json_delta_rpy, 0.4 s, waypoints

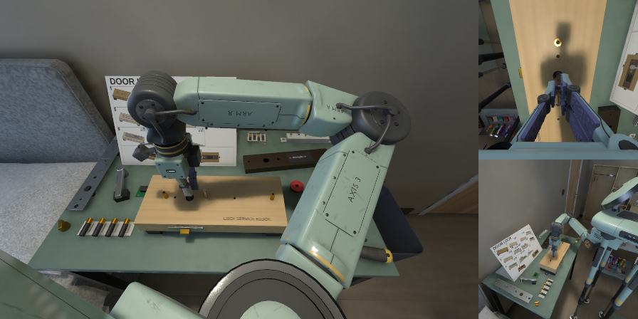R 430 249 133, 0 -1 -100, 94 35 0, 7. Base. Head 22 48. Camera 229 30 538, 62 25 -74, 37 -93 0

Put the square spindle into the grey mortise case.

{"arm": {"position": {"x": 0.1, "y": -0.1, "z": -0.1}, "rotation": {"roll": -0.1, "pitch": 0.0, "yaw": 0.0}, "grip": 0.17}, "base": {"forward": -0.1, "left": -0.1, "turn_left": 0.0}, "head": {"pan": -0.2, "tilt": -0.1}}
